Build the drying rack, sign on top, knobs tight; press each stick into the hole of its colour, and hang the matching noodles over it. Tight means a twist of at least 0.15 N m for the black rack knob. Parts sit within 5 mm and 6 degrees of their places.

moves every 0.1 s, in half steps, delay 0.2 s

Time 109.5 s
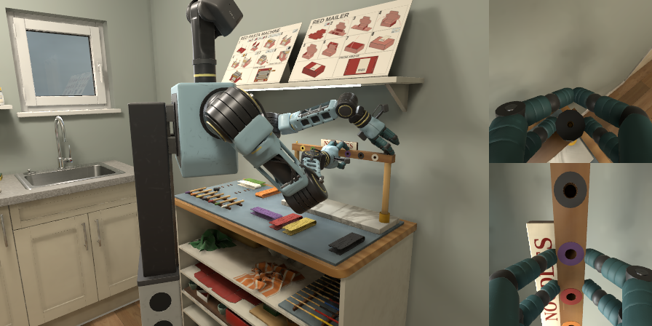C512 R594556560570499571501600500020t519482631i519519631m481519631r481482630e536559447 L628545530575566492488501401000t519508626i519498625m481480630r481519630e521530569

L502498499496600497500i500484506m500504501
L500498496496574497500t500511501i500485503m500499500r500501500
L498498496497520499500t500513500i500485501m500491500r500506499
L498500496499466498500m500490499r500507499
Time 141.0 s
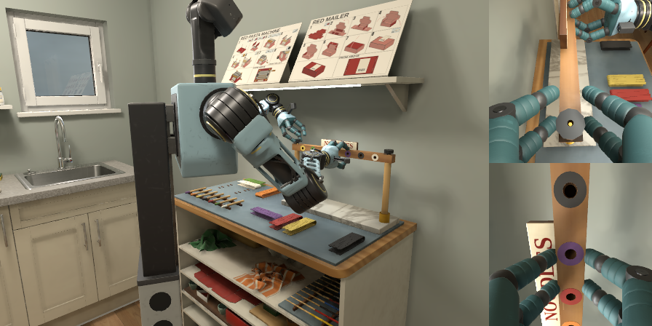C512 R594556560570499571501600500020t519482631i519519631m481519631r481482630e536559447 L559544605547566442423500436022t519519631i519481631m481480631r481520631e473537600

hold
L499500498500494500500t500506500i500493500m500522489r500476488
L499500498499466498500t500510500i500490500m500518491r500481490
L501500497498430496500m500516491r500482490e419536489
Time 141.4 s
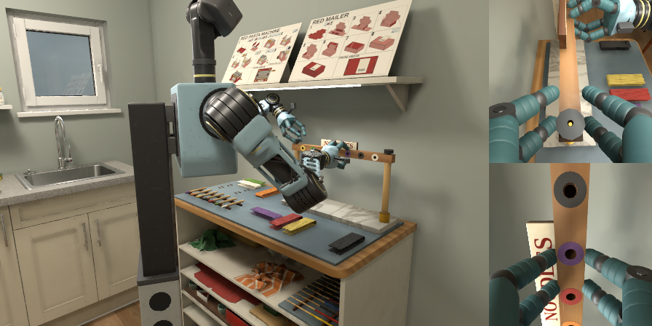C512 R594556560570499571501600500020t519482631i519519631m481519631r481482630e536559447 L559544605548566442423500436023t519520631i519480631m481480631r481521631e472537600

L499500498500396496500m500515492r500484491
L497500499501372497500m500514494r500485493e403550470
L497498499502360499500m500512495r500487494
Ri501455467m501456469r501546462 L500498500501358497500t500499500i500501500m500507499r500492499
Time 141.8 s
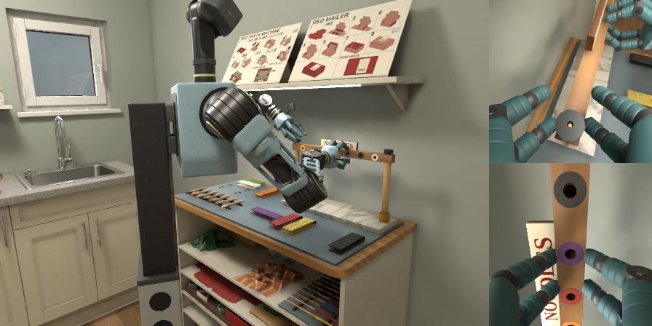C512 R594556560570499571501600500020t519482631i519519631m481519631r481482630e536559447 L560545606571566475466500406041t519529631i519472631m481479629r481521629e457544597

L502496499502372495500t500496499i500506499m500505500r500495500
L503496501501394493500t500491498i500514497m500510498r500490499
L500494500501432493500t500481494i500529490m500525490r500476491
Lt500473488i500540478m500540477r500461478
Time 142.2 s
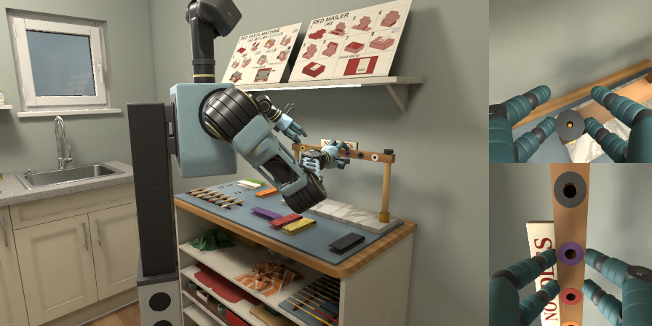C512 R594556560570499571501600500020t519482631i519519631m481519631r481482630e536559447 L560545607568566532542501409033t519525630i519476630m481478630r481521630e456545597

Lt500475487i500536476m500544471r500458472
L497496499500502500500t500486493i500521486m500543472
L499498498500518500500t500493498i500509495m500537479r500465480
L499498498500536500500t500499500i500501500m500529486r500472486
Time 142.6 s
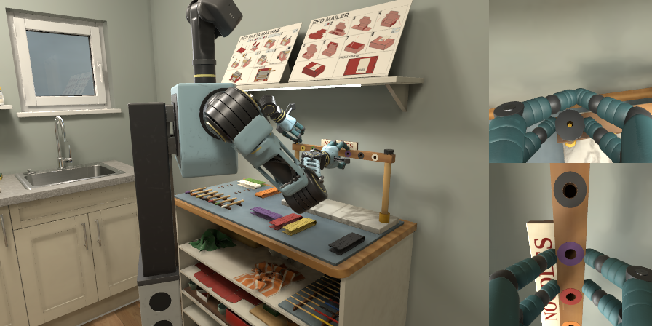C512 R594556560570499571501600500020t519482631i519519631m481519631r481482630e536559447 L560545608564564541554500416000t519509624i519499621m481480630r481520630e458545597

L500500496501568502500t500505502i500493503m500520492r500480492
L498500496499596503500t500511504i500485506m500511497r500490497e470504493
L498500496498616501500t500517505i500477507m500501500r500500501
L501500497499626498500t500504501i500494502m500515495r500486495
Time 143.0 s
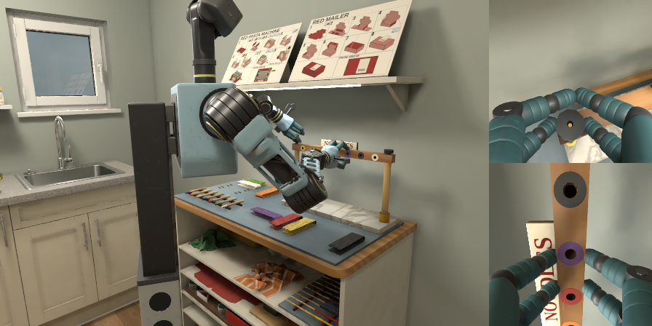C512 R594556560570499571501600500020t519482631i519519631m481519631r481482630e536559447 L560545607573566517522501402004t519514627i519494624m481480630r481521630e452545596

L501498497498628496500t500487494i500517491m500531485r500469485
L501496497498622496500t500473486i500536477m500543472r500457471e583454528
L498494496498602496500t500478488i500531479
L498494496500572496500t500488493i500518487r500458472
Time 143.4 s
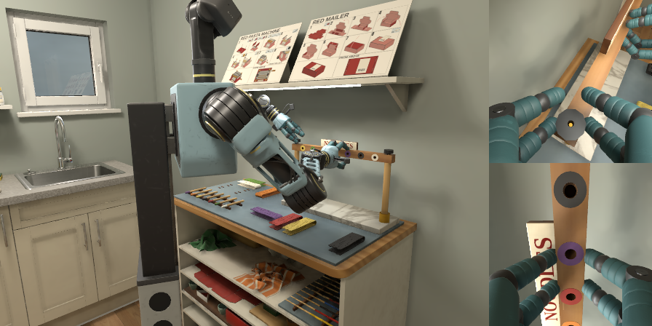C512 R594556560570499571501600500020t519482631i519519631m481519631r481482630e536559447 L560545606565565461449500414000t519509624i519498622m481481630r481520630e460540600

L498494496501510497500t500496499i500507496m500532483r500467483
L498496496502450499500t500511505i500487506m500510496r500489496
L496498497501400502500t500521507i500471510m500492501r500507501e395524487
L496498497501374502500t500521506i500470509m500489501r500509501
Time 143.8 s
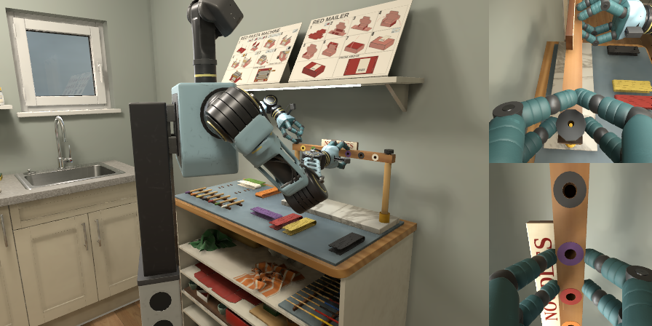C512 R594556560570499571501600500020t519482631i519519631m481519631r481482630e536559447 L560545606558565451435500424000t519511625i519498621m481481630r481520630e463537601

L497498499502362499500t500514503i500478506m500489501r500510501e431526478
L502496499501360497500t500502501i500492502m500495501r500504501
L502494499500374496500m500500501r500500501
L502492499502394495500t500495500i500504500m500506500r500494500
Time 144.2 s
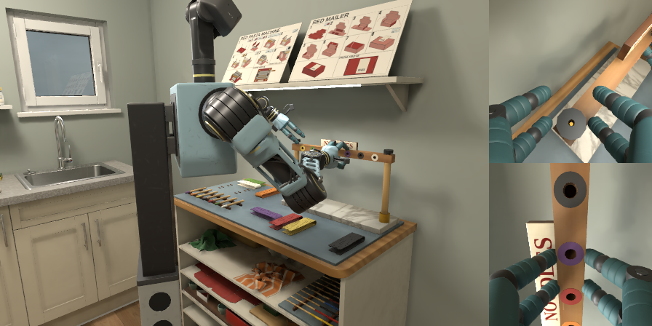C512 R594556560570499571501600501020t519482631i519519631m481519631r481482630e536559447 L560545607574566507508501400044t519530631i519471631m481471631r481529631e450541598

L498494501502432495500t500492500i500508500m500509500r500492500
Lt500491498i500513497m500514497r500486496
Lt500496500i500503500m500504500r500495500
L497498499498502501500t500495500i500504501m500499500r500499500
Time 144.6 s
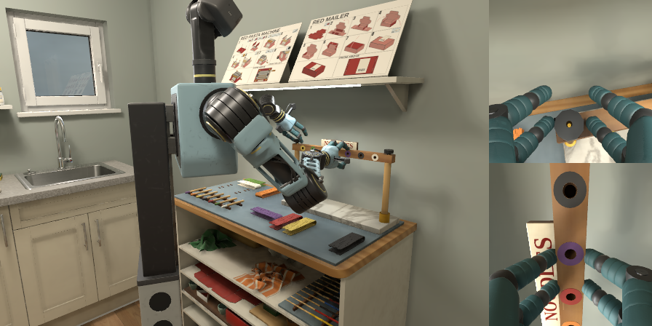C512 R594556560570499571501600501020t519482631i519519631m481519631r481482630e536559447 L560544608565564542554501416029t519522631i519477631m481477631r481522631e455538600

L499498498498518501500i500502501r500501500
L499500498501536502500i500503501
L499502498501568502500t500491497i500515495m500518494r500482494
L499502498501596502500t500480491i500529485m500534484r500466484
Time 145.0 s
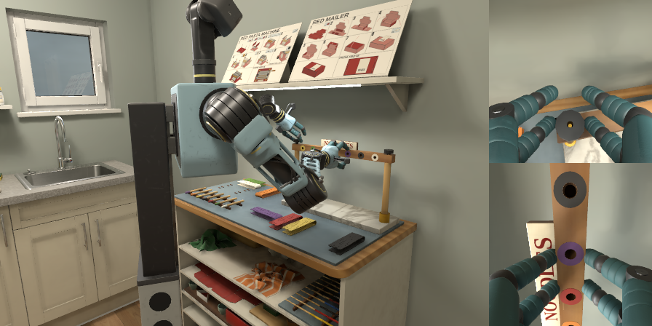C512 R594556560570499571501600501020t519482631i519519631m481519631r481482630e536559447 L560544608568565535546500411021t519518631i519481631m481476631r481523631e453538600

L499500498500616500500t500478489i500532482m500537481r500463481
L501498497499626498500t500507503i500491504m500503501r500497501
L501496497498628496500t500511505i500485506e556466524
L499496498496622497500t500511504m500503501r500496500
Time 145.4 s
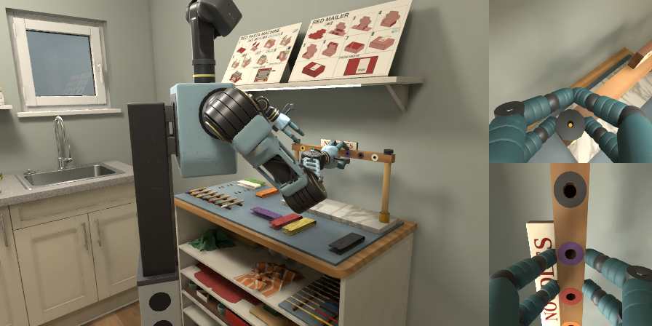C512 R594556560570499571501600500020t519482631i519519631m481519631r481482630e536559447 L560545606574566489485501401000t519508627i519496625m481480630r481520631e450538599

L499496498498602496500m500505500r500494499
L499494498500570496500t500507500i500491501m500500499r500499499
L498496496501510497500t500511500i500488500m500492499r500507499
L498498496501452502500m500491499r500508499e440504496
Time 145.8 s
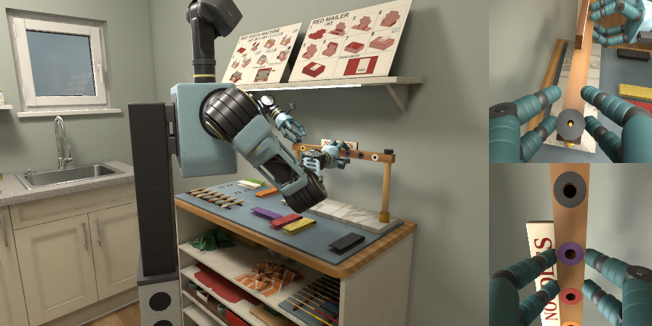C512 R594556560570499571501600500020t519482631i519519631m481519631r481482630e536559447 L560545605554564446429500429021t519519631i519482631m481479632r481521632e465533603

L496500496502402504500i500493500m500492499r500508499e404530482
L496498497501374502500m500496500r500504500
L498496501502360499500m500499500r500501500e430532476
L500494500503360496500
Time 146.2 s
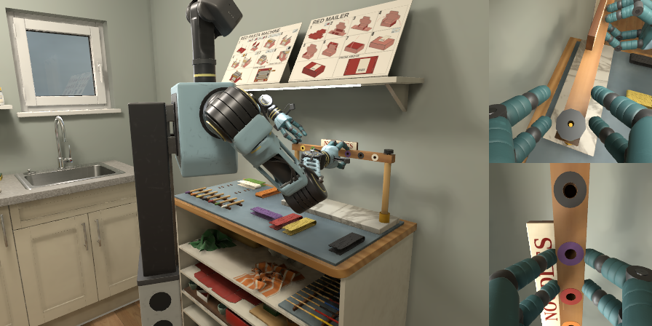C512 R594556560570499571501600500020t519482631i519519631m481519631r481482630e536559446 L560545606570566475467500406041t519529631i519472631m481471631r481529631e453537600

L502492499502374495500
L502492499502394495500
L500494500502432495500
L498496501501466497500
